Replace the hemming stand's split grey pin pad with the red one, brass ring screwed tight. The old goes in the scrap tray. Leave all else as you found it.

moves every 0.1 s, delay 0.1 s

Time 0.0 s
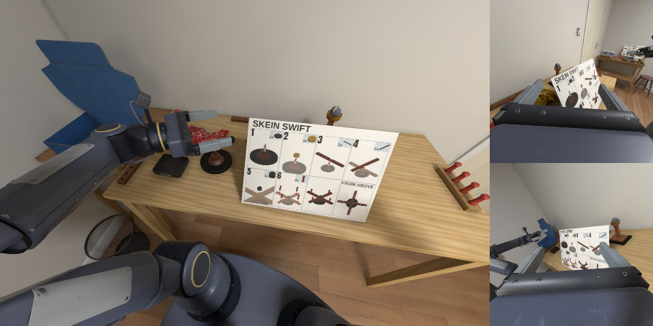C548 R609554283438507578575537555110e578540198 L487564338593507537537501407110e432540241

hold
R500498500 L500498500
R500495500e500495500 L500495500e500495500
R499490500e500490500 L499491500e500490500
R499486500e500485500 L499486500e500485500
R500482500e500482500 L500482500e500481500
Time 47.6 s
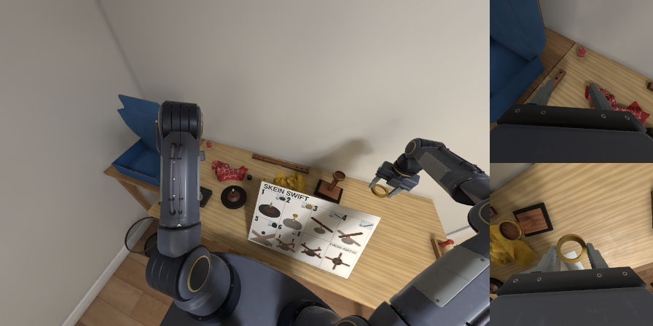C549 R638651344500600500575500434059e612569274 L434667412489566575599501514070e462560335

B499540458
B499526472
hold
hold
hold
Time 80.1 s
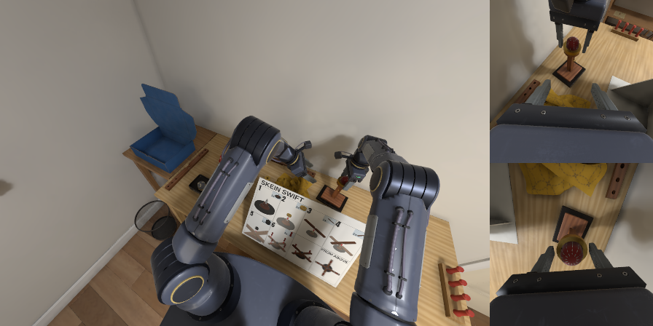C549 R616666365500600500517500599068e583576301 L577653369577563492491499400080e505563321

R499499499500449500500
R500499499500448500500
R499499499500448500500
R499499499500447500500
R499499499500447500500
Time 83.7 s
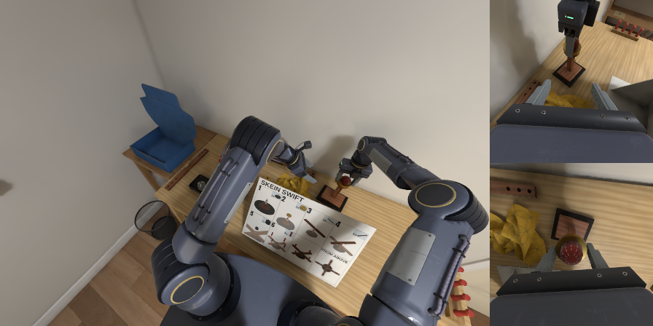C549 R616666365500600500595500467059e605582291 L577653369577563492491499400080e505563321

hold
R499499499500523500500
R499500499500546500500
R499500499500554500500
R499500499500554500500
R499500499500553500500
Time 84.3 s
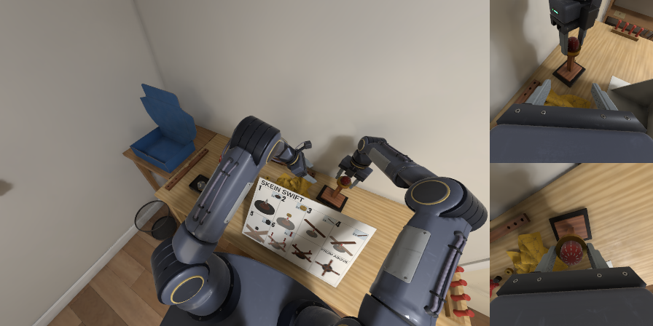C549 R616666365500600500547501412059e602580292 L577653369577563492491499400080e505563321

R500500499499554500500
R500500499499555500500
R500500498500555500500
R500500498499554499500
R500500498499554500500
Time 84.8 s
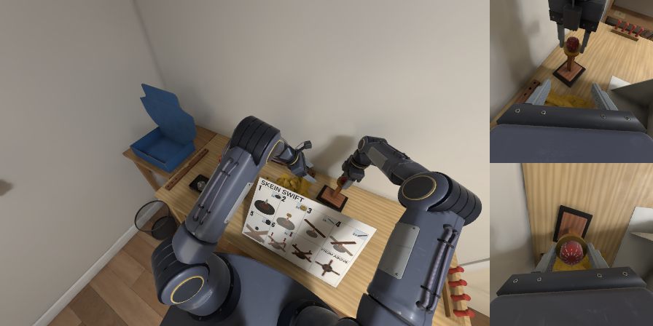C549 R616666366499600501458500409059e598578294 L577653369577563492491499400080e506563321

R499500498499554500500
R499500498499554500500
R499500498499554500500
R499500497499554500500
R499500497499554500500
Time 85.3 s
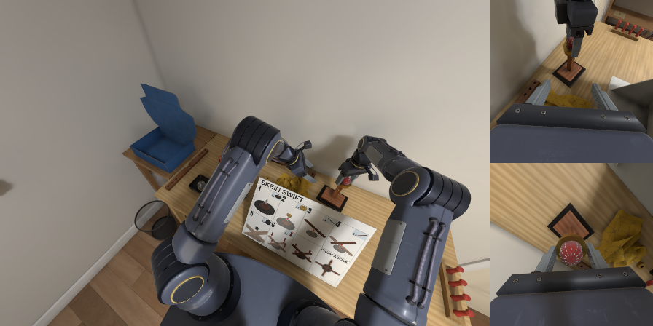C549 R616666366500600501400500500059e592576296 L577653369577563492491499400080e505563321

R499500497499554500500
R498500498499555500500
R498500498500554500500
R499500498500553500500
R499500498499554500500
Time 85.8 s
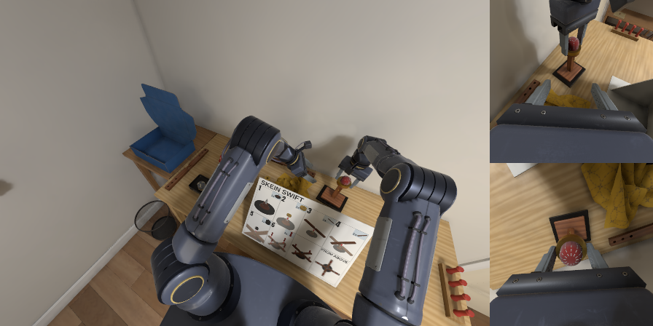C549 R616666365500600501448499585059e587576299 L577653369577563492491499400080e505563321

R499500498499554500500
R499500498500554500500
R499500498500554500500
R499500498499554500500
R499500498499554500500
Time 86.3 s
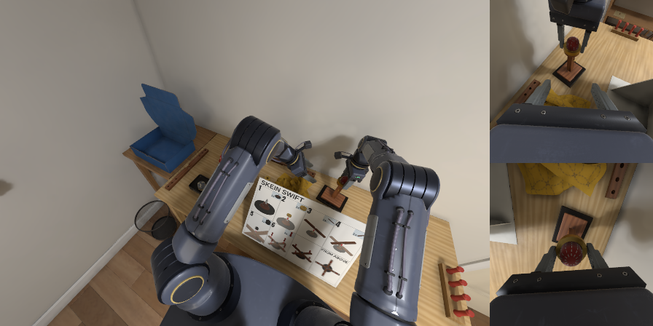C549 R616666365500600500537500593059e583576301 L577653369577563492491499400080e505563321

R499500498499554500500
R499500498499554500500
R498500498500553500500
R498500499500554500500e487507507
R499500499499550500500
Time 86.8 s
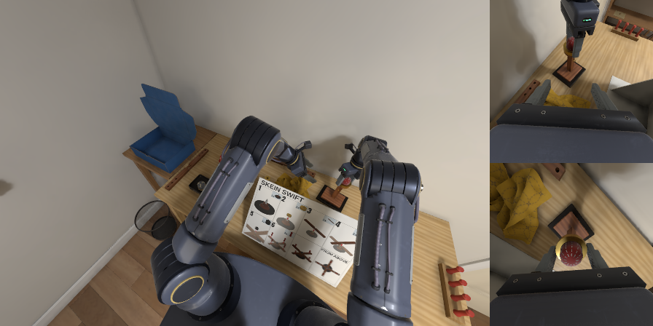C549 R616666365499600501600500505058e576577304 L577653369577563492491499400080e505563321

R499500499499539500500
R499500499500526500500
R499500499500516500500
R499500499500510500500
R499500499500505500500
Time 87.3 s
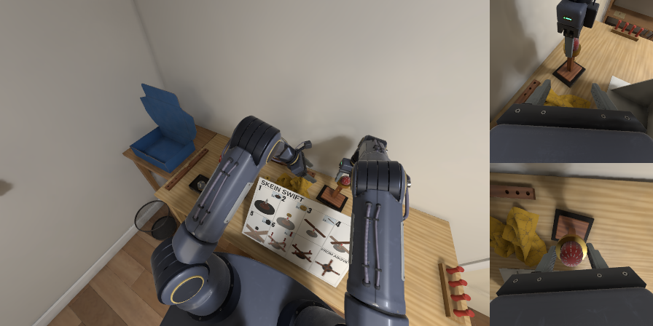C549 R616666365500600500592500461058e574579305 L577653369577563492491499400080e505563321

hold
hold
R499500499500501500518
hold
hold
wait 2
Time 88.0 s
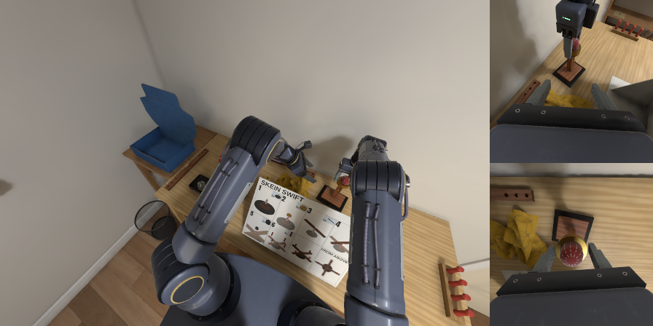C549 R616667365499600500591501459076e573579305 L577653369577563492491499400080e505563321

hold
R500492499500500500534
R500480499501500499500
R502467499504498498500
R505455498508496496500
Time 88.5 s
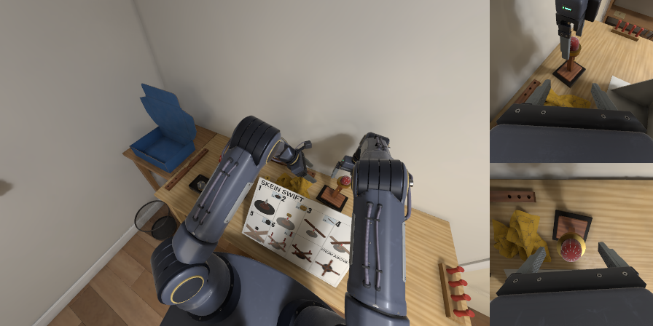C549 R616659365501600502592500460110e573574303 L577653369577563492491499400080e505563321

R514452496510495494500
R526459490511495494500
R531471488509495495500
R525480489507497496500
R515488493504498498500
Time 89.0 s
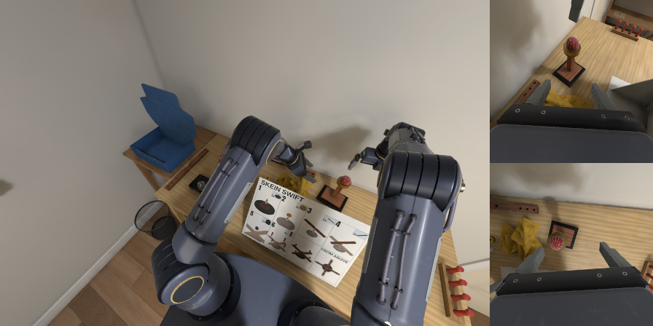C549 R627641362509598519595498468110e574560294 L577653369577563492491499400080e505563321

R505495497502499499500
hold
hold
hold
hold
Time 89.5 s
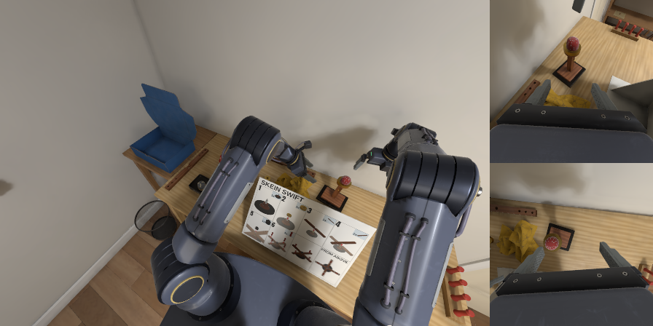C549 R630639361510597522595498469110e575558291 L577653369577563492491499400080e505563321

hold
hold
hold
hold
hold
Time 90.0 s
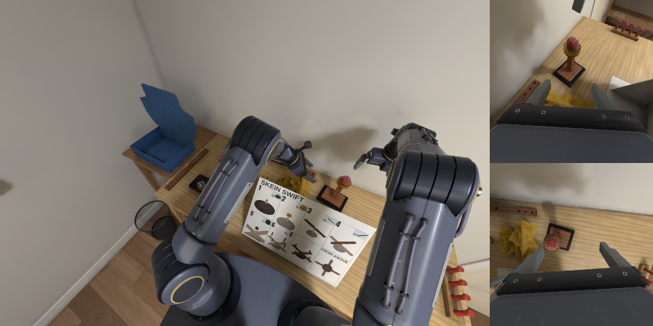C549 R630639361510597522595498469110e575558291 L577653369577563492491499400080e505563321

hold
hold
hold
hold
hold
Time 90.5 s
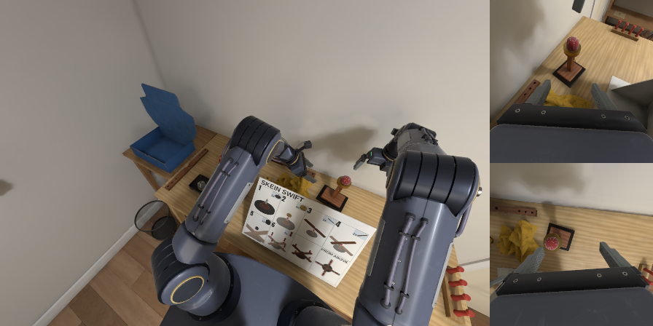C549 R630639361510597522595498469110e575558291 L577653369577563492491499400080e505563321

done
